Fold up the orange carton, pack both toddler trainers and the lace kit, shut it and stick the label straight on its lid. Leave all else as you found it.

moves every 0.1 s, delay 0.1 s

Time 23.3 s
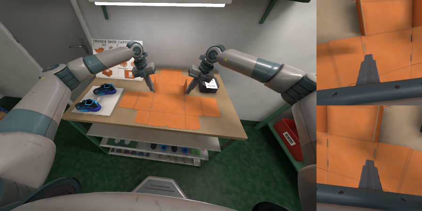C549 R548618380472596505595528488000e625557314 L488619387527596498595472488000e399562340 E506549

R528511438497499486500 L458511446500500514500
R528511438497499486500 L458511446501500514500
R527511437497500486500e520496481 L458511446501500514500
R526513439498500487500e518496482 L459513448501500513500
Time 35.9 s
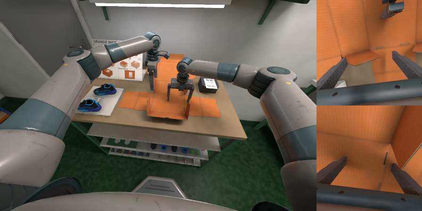C549 R535638383500600500599500488128e600559330 L492614403500600503487503401128e426552349 E506549

L495490466e483494497
Re497506501 L495494465
L495497466
L496500475
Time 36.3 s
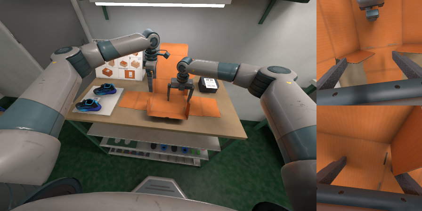C549 R535637383500600501599500488128e600558330 L490609393500600503487503401128e418549347 E506549

L498502486
hold
hold
hold
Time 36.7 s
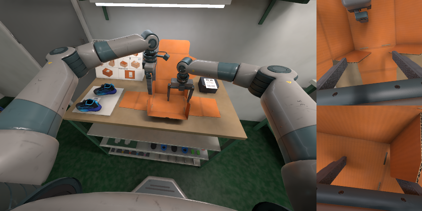C549 R535637383500600501599500488128e600558330 L490609388500600502487502401128e415549347 E506549

L499504494
L498505489498500501483
L498507485
L498509485498500500483
L498511485
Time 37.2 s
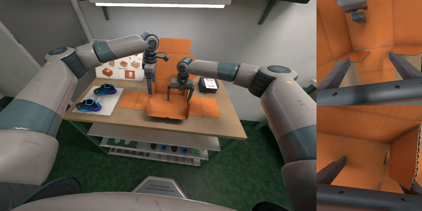C549 R535637383500600501599500488128e600558330 L489610386500600502487502401111e414550346 E506549

R500514498 L497511487498500500483
R500507498 L498510490
R501499498
R507497497
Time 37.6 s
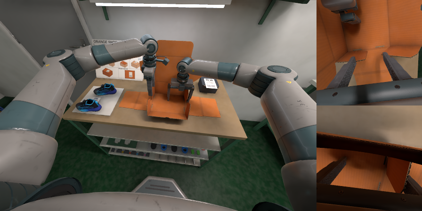C549 R535637383500600501599500488128e600558330 L489612381500600502487502401077e412551346 E506549

R513497496500501500464
R519497495
R521498496500501500460
R522499496500500500461
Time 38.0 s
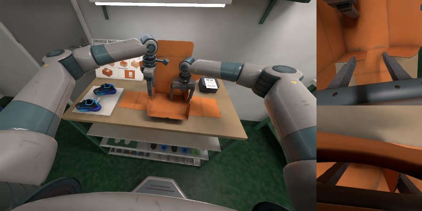C549 R538637381500600500599500487095e603557328 L489612380500600501487501401077e411551345 E506549

R521499497500500500460
R516500497500500500463
R509500498
R504501499
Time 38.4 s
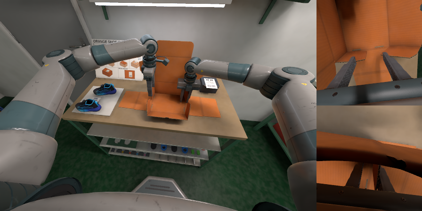C549 R545637380500600500599500487020e609557325 L489612380500600501487501401077e411551345 E506549

hold
R500500500500500500480
hold
hold
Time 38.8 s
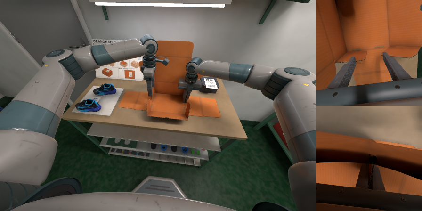C549 R546637380500600500599500487003e610557325 L489612380500600501487501401077e411551345 E506549

hold
R500504499 L499486499
R500508499 L499470496499500500504
L498464483499500500500
L496472466499500500505
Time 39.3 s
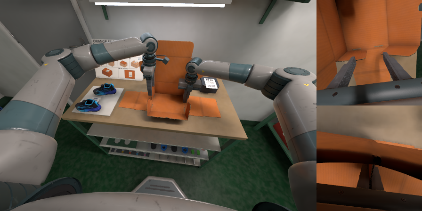C549 R546637380500600501599500487002e610557324 L488609380500600501487501401081e411549345 E506549

L494486454
L492495448e482497494
L493504448e482501494
L493512453
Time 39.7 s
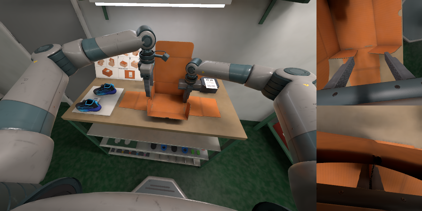C549 R546637381500600502599500487002e610557325 L487602367500600501487501401086e406546343 E506549

L496528468
L498538487499500500503
L501531505
L503513517
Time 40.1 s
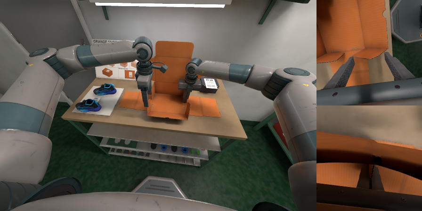C549 R546637381500600502599500487002e610557325 L485609355500600501487501401087e402550342 E506549

L504498523
L504493525
L504493526
L504495527
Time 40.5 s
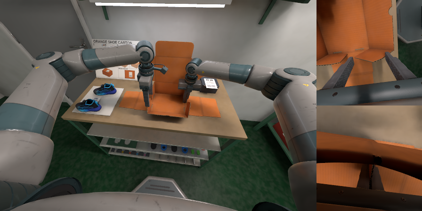C549 R546637381500600502599500487002e610557325 L486611362500600499487499401089e404552343 E506549

L504498527
L505500528
L504502528
L504505528
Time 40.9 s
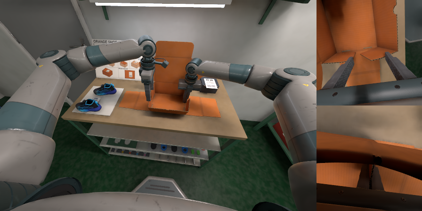C549 R546637381500600502599500487002e610557325 L487610371500600499487499401089e408551344 E506549

L504507526e512502504
L504509524e512502504
L503508517
R500506498498500500538 L502507509
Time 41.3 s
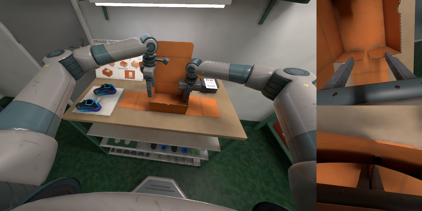C549 R546637381500600502599500487002e610557325 L489611379500600499487499401089e412551345 E506549

R500502496
R500498493
R498497485
R497497479
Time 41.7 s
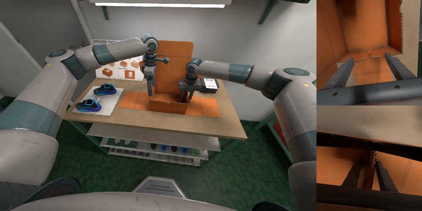C549 R546637380500600501599500487040e610557325 L489612382500600500487500401089e413551345 E506549

R497497482
hold
hold
R500500499499500500476
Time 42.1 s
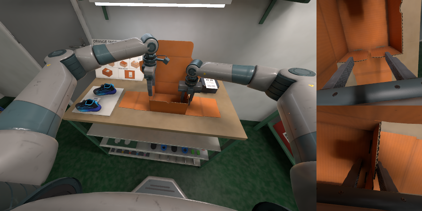C549 R545637374500600501599500487040e612557323 L489612382500600500487500401089e412551345 E506549

hold
hold
hold
R500499499500500500484
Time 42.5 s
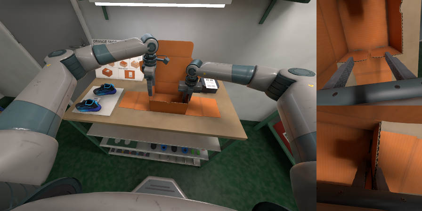C549 R545637374500600500599500487016e612557323 L489612382500600500487500401089e412551345 E506549

hold
R500500499
R500504499
R500508499
R500509499
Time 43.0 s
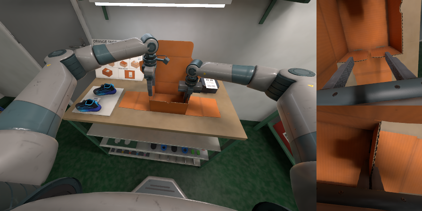C549 R545637374500600500599500487003e612557323 L489612382500600500487500401089e412551345 E506549

hold
hold
L488494500500494500500
L475486501500487500500
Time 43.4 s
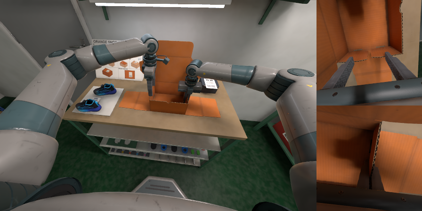C549 R545637375500600500599500487003e612557324 L489612382500600500487500401089e413551346 E506549

L459487504500476500500
L451495505500468500488
L447505507500463500500
L446508507500462500472e462503484
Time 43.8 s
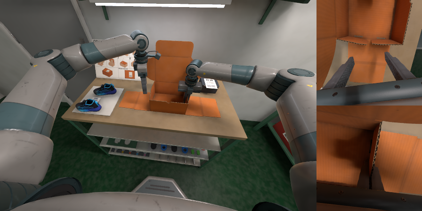C549 R545637375500600500599500487003e612557324 L476609383500600500515500401077e404550343 E506549

L446509507500461500500
L446508507500461500482
L446509507499461500500
L445509507499461500483
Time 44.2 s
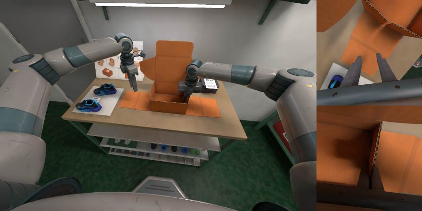C549 R545637375500600500599500487003e612557324 L458612386500600501558500418041e390552337 E506549

L446511507500461501500
L447514506500461501484
L453523506500461501500e477508484
L461532505500462500494
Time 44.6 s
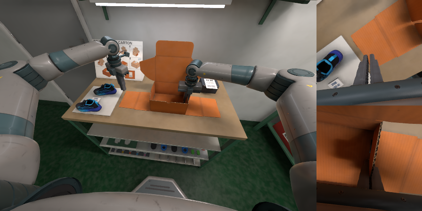C549 R545637375500600500599500487003e612557324 L439616388500600500588500453006e380554330 E506549

L473545504500470500500
L484552502500479500500
L493548500500489501500
L498535500
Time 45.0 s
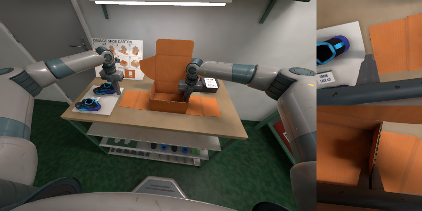C549 R545635375500600500599500487003e613556324 L430630390500600500599500485000e374558326 E506549

L501518500
hold
L501508499
hold
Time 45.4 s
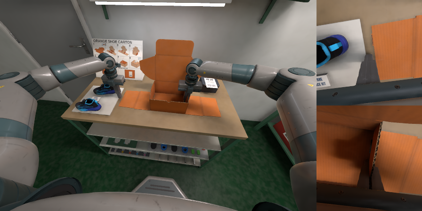C549 R545636375500600500599500487003e612557324 L430635390499600500599501487000e374562326 E506549

hold
L500502499
L501497499
R501509499 L502496499500500499500
L505496499
L505499499
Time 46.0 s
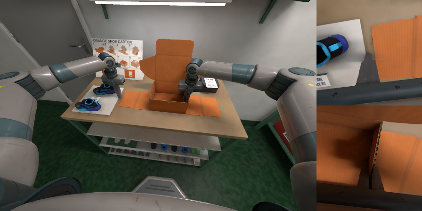C549 R545635375500600500599500487003e613556324 L430635390499600500599501487000e374562326 E506549

L504504499
L502508499
L501508500
hold
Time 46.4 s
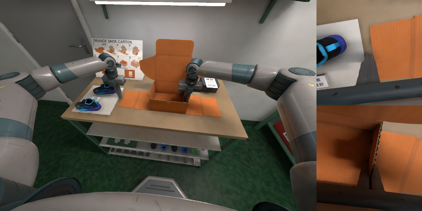C549 R545635375500600500599500487003e612556324 L431635389500600500599500487000e374562326 E506549

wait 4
L501501500
hold
hold
L504501501
L506501502
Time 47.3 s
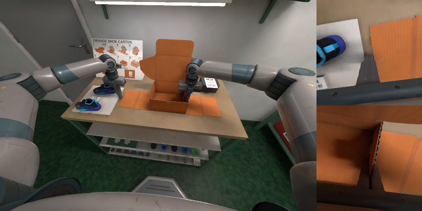C549 R545635375500600500599500487003e612556324 L431637390500600500599500487000e375563326 E506549

L506500502
L505499501
L503497500
L503494500500501499500
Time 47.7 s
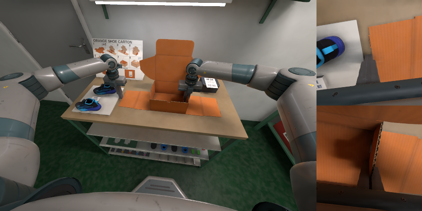C549 R545635375500600500599500487003e613556324 L432637390500600500599500487000e376563327 E506549

L504490500499501494500
L504488500499500488500
L505486499498500482500
L507484499497500478500
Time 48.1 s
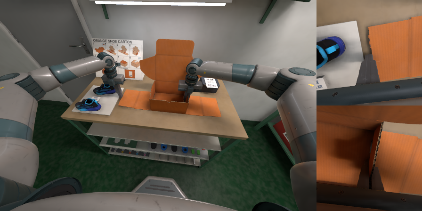C549 R545635375500600500599500487003e613556324 L432634390507600499599493487000e374563326 E506549

L509480499497500477500
L513477499497500476500
L516474498497500476500
L520473497497500476500e493505493
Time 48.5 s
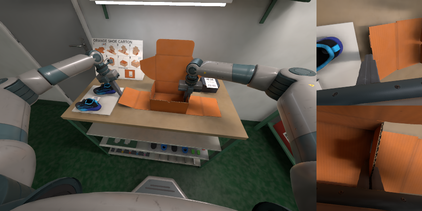C549 R546635375500600500599500487003e613556324 L434628390533594496593467488000e369565320 E506549

L527473496497500476500
L533473495497500476500
L538477495497500478500
L540483494497500480500
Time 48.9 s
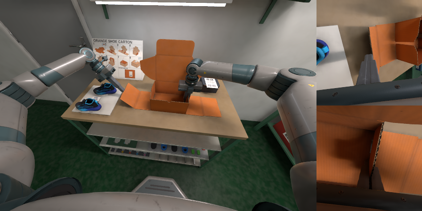C549 R546636375500600500599500487003e613557324 L442618389557582493581442489000e366566318 E506549

L539491495498500486500
L532499495499500491500
L524514496
L516530497500500500500e508512505
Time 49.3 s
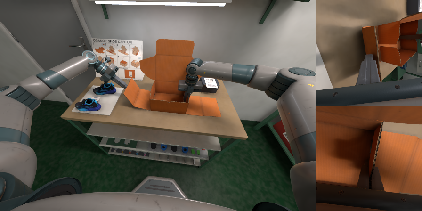C549 R545636375500600500599500487003e613556324 L453616387569572491571430491000e367571318 E506549

L509540498501500506500
L505543499501500511500
L504537499502500512500
L504528499501500511500
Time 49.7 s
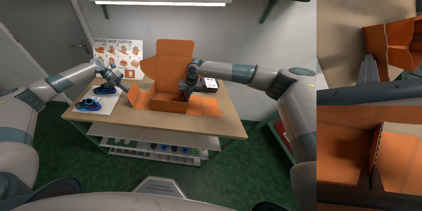C549 R545635375500600500599500487003e613556324 L456628387564576492575435490000e369574319 E506549

L504517499501500507500
L503508499
hold
hold
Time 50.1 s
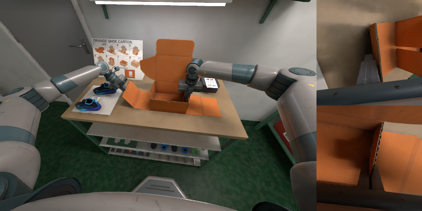C549 R545635375500600500599500487003e613556324 L457634387558581492580441489000e371575321 E506549

hold
L502497499
L503494499
L505487499500500499500
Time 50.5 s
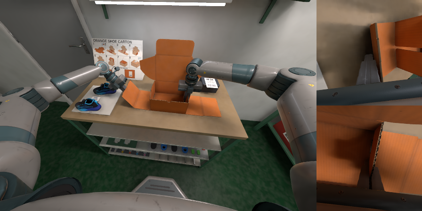C549 R545635375500600500599500487003e613556324 L457634387558581492580441490000e371575320 E506549

L506481499500500498500
L509474498500500497500
L512469498499500495500
L518465497499500494500
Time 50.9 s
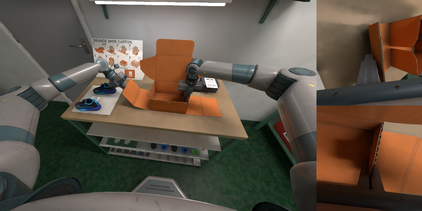C549 R545635375500600500599500487003e613556324 L459628386560579492579439490000e371573321 E506549

L524463496499500492500e504491506
L531464496499500491500
R502509498500500499500 L537467495499500491500
L539474495
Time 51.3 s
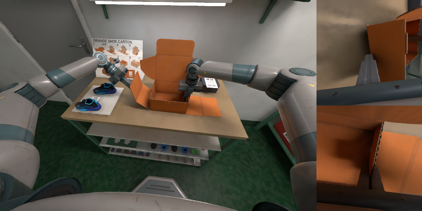C549 R545635375500600500599500487003e613556324 L466616385567574491573433491000e372570322 E506549

L539481495500500497536
L543486494
L548490493500500499540
L552495492500500499532
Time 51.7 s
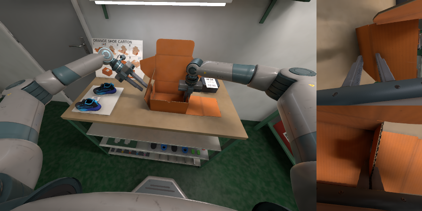C549 R545635375500600500599500487003e613556324 L480609384570571491571430491051e376570325 E506549

L550502493500500500521e528501519
L536512495500500503500
L521521497501500507504
L508525498502500513500
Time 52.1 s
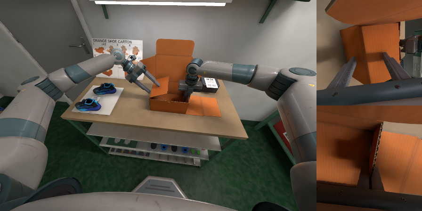C549 R545635375500600500599500487003e613556324 L494610382569572491571431491080e384570331 E506549

L502524499503500519490
L499520500503500523500
L497518500504500525484
L495515502508499525500
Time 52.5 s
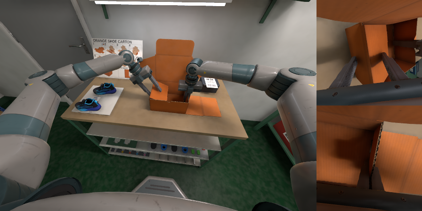C549 R545635375500600500599500487003e613556324 L495618382552585493584447489059e390566336 E506549

L495515503513499525490
L494517506519498524487
L495519508524497523486e524482511
L495520510527495521500e524487510
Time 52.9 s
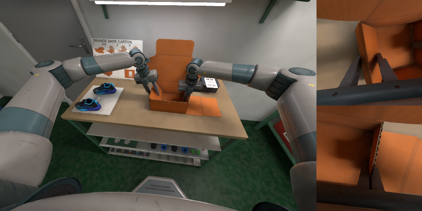C549 R545635375500600500599500487003e612556324 L493624383526596508596475485034e398559340 E506549

L495519511528494519491e526491510
L493516512528495512500
L494513511527497505489
L494509508522499500500
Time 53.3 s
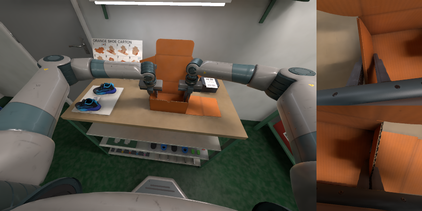C549 R545635375500600500599500487003e612556324 L491629387506591540599499487017e405555343 E506549

L497507504516500498492
L497505502510500499485
hold
hold
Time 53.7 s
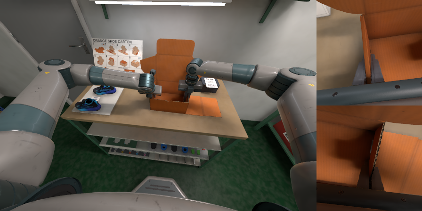C549 R545635375500600500599500487003e612556324 L491630388508583555599500486009e403558342 E506549

hold
hold
L499506501502499500508
L499512502504499500500
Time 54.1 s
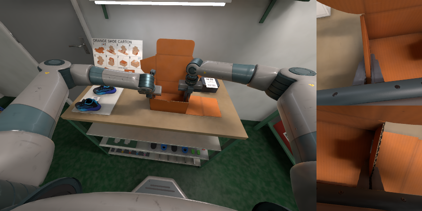C549 R545635375500600500599500487003e612556324 L491630388508583555599500486008e403558342 E506549

L499519504505499499500
L499524505505499499500
L499526506506499499500
L499526506
